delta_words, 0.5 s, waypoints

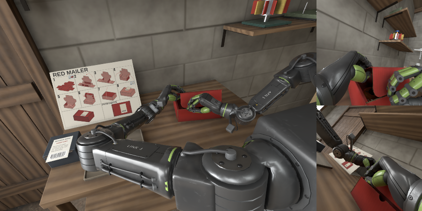R 112 432 577, -71 56 42, -48 -83 30, 0, tips 14 39 124, 21 49 125, 4 49 125, -13 51 122, -26 52 109. L 90 407 665, 88 34 32, 6 61 -79, 2, tips 7 -43 121, 21 -56 124, 4 -64 127, -12 -69 121, -27 -57 109. Base. Camera 1379, -4 57 82, 100 8 0

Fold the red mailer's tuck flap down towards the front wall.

R left 3 down 6 away 16 tipaway 2 tipleft 2 open 1t501504499i500501500m500500500r500500500l499500500 L right 1 up 1 away 1 tipaway 0 close 2t505486495i499507497m500504498r499502500l501500499 B500500500
